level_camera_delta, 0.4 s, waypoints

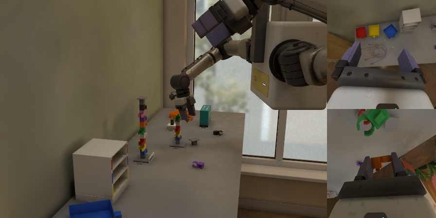R 123 465 1654, 25 97 0, 67 -18 72, 47. L 102 36 829, -76 63 17, 41 26 87, 94. Base. Camera 643, 0 25 97, 100 0 0

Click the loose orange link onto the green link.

R472485537477482478492 L500500500 B500500500
